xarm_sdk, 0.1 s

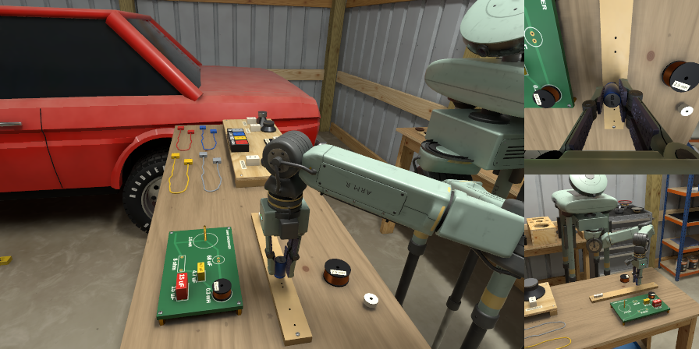R 655 113 71, 0 0 -100, -100 0 0, 23. Base. Camera 789 582 512, -17 -88 -44, -98 17 3
arm.set_servo_cartesian([655.0, 112.9, 71.1, 180.0, -0.1, -89.8])
arm.set_gripper_position(162)
base.move(0.0, 0.0, 0.0)

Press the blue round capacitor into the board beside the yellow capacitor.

arm.set_servo_cartesian([685.3, 92.3, 85.2, 180.0, -0.1, -89.9])
arm.set_gripper_position(100)
base.move(-0.1, 0.0, 0.0)
